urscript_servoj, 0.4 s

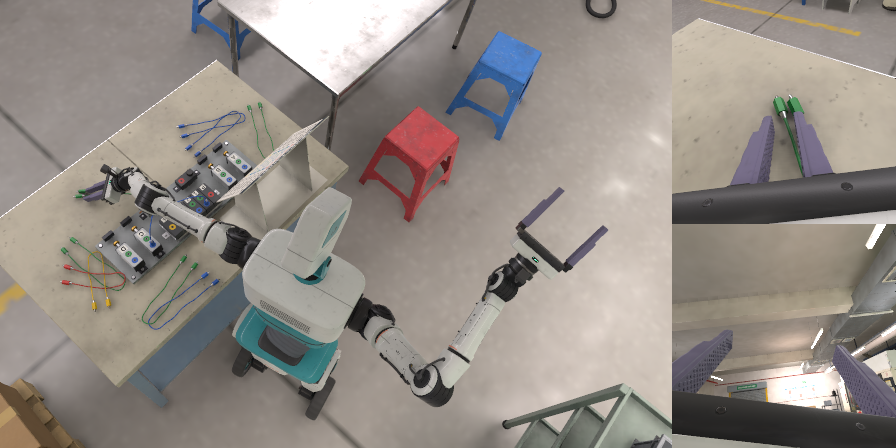R joints 38 144 -17 104 -16 -25 -14, 382 -535 861, 74 -25 62, -13 -96 -23, 128. L joints 46 91 -108 55 60 -44 -61, 69 930 20, -36 71 -61, 89 45 0, 26. Torso joints 388. Base. Camera -487 -209 1995, 43 12 -90, 47 -87 10
servoj([0.6680, 2.5153, -0.3040, 1.8084, -0.2737, -0.4290, -0.2410]) # right
rq_move(0) # right
servoj([0.8076, 1.5959, -1.8859, 0.9530, 1.0422, -0.7634, -1.0650]) # left
rq_move(203) # left
set_torso([0.388])
set_base([0.000, 0.000, 0.0000])

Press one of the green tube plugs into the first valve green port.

servoj([0.6660, 2.5178, -0.3028, 1.8089, -0.2717, -0.4304, -0.2408]) # right
servoj([0.8067, 1.5573, -1.8811, 0.8939, 1.0773, -0.7608, -1.1029]) # left
set_base([0.000, 0.000, -0.0001])
